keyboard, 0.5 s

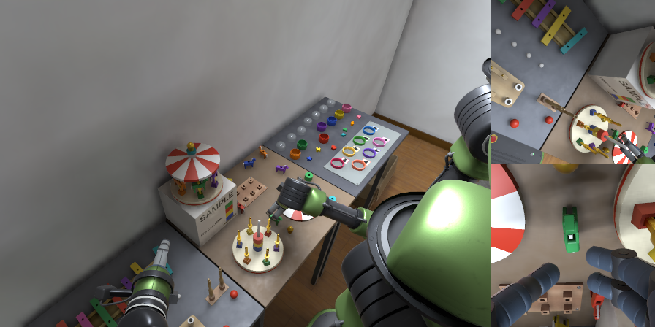R 104 858 656, -31 93 22, -58 0 -81, 21, tips 0 -19 145, 12 19 146, -12 18 146. L -176 597 276, -20 81 55, 16 -52 84, 126, tips 0 75 145, 12 -74 147, -12 -74 147. Base. Camera 934, 0 70 72, 100 0 0

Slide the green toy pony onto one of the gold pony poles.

R> f2 w1 x1
